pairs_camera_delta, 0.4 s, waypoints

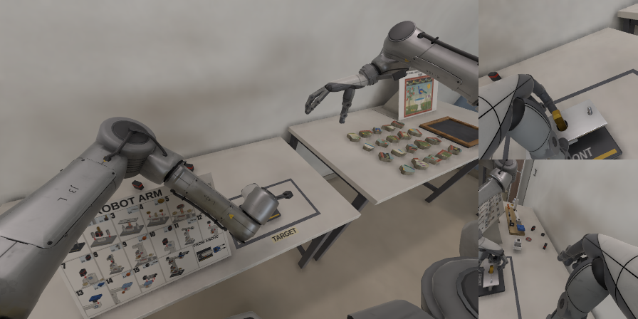R 303 -155 601, -23 82 53, -94 -33 12, 104, tips 9 -10 133, 25 112 135, 6 113 135, -11 113 131. L 80 173 671, 26 64 73, 41 61 -68, 27, tips 15 -21 122, 17 -81 124, 7 -48 68, -11 -46 60. Base. Camera 633, 0 -75 -66

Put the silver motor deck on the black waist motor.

R: position x=+0 y=+0 z=+0 rotation rx=+0.1 ry=+0.4 rz=-0.2 thumb thumb_x=+0 thumb_y=+0 thumb_z=+0 index index_x=+0 index_y=+0 index_z=+0 middle middle_x=+0 middle_y=+0 middle_z=+0 ring ring_x=+0 ring_y=+0 ring_z=+0 | L: position x=+0 y=+1 z=+1 rotation rx=-0.7 ry=-0.2 rz=+0.3 grip=+1 thumb thumb_x=+0 thumb_y=+1 thumb_z=+0 index index_x=+0 index_y=-1 index_z=+0 middle middle_x=+0 middle_y=+0 middle_z=+1 ring ring_x=+0 ring_y=+0 ring_z=+0 | base forward=+0 left=-1 turn_left=+0.0
